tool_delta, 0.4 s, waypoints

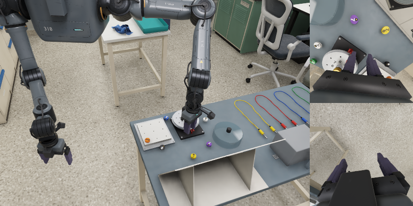R -411 860 596, 0 100 0, -100 0 6, 94. L 174 813 747, 0 100 0, -70 0 -71, 34. Base. Camera 1717, 1 66 75, 100 -1 0

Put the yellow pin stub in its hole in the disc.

R500500500 L555544509500500440500 B500500500
